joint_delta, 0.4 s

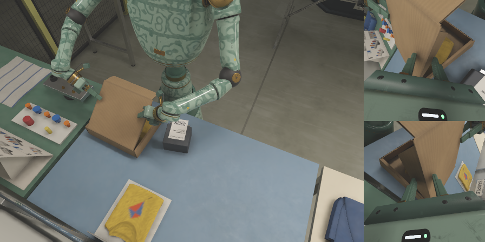R joints 27 46 -44 82 124 -79 -124, 402 -212 155, -5 74 -67, 46 61 64, 40. L joints 28 25 -43 85 100 -79 -107, 412 52 155, -5 -73 -68, -43 63 -65, 40. Torso joints 515. Base. Camera 900 502 1060, -49 -26 -83, -43 90 -3

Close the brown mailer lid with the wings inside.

R435505529535443569408499 L452504509527434553424499 B500500500
